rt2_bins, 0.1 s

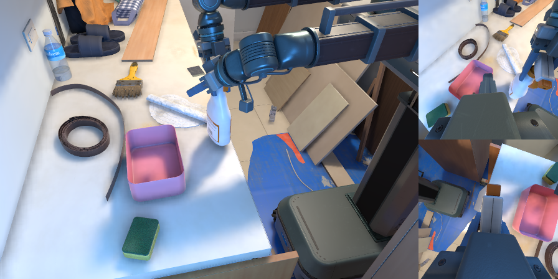R 648 -8 1107, -9 36 -93, 97 23 -1, 32. L 739 76 1168, 45 -59 -67, -79 -61 0, 0. Camera 826 724 1610, -14 -72 -68, -98 20 0

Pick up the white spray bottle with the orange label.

0 128 128 137 133 129 128 255 128 128 138 128 128 128 255
